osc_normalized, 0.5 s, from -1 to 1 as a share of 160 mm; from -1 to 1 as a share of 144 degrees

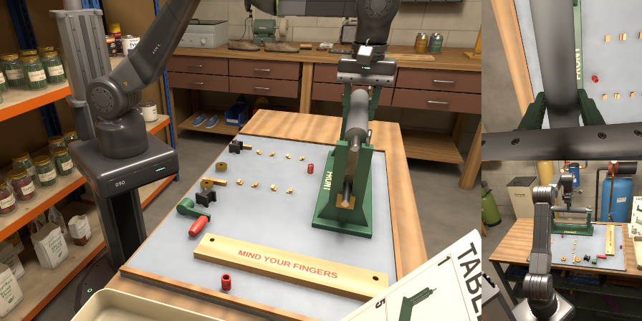R 649 334 210, -2 2 -100, -85 -52 0, 44. Base. Camera 1025 -314 468, -68 56 -47, 64 77 -1

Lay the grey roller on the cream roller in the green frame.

[0.012, -0.018, -0.150, 0.004, 0.001, 0.000, 0.37, 0.000, 0.000, 0.000]
